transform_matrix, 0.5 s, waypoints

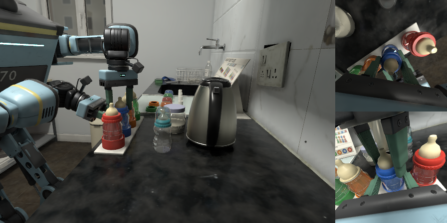R 534 -9 66, 92 19 -35, 20 -98 0, 55. L 537 -8 103, 1 -1 -100, -55 -84 1, 56. Base. Camera 856 -582 276, -25 93 -27, 96 27 3
right matrix: 0.347 0.202 0.916 0.534 0.070 -0.979 0.189 -0.009 0.935 -0.002 -0.354 0.066; gripper: 0.055
left matrix: 0.836 -0.549 0.007 0.537 -0.549 -0.836 -0.012 -0.008 0.012 0.006 -1.000 0.103; gripper: 0.056
base: 0.000 0.000 0.000

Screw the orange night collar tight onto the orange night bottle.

right matrix: 0.348 0.193 0.918 0.530 0.067 -0.981 0.181 -0.010 0.935 -0.002 -0.354 0.068; gripper: 0.072
left matrix: 0.840 -0.543 0.007 0.537 -0.543 -0.840 -0.011 -0.008 0.012 0.005 -1.000 0.108; gripper: 0.068
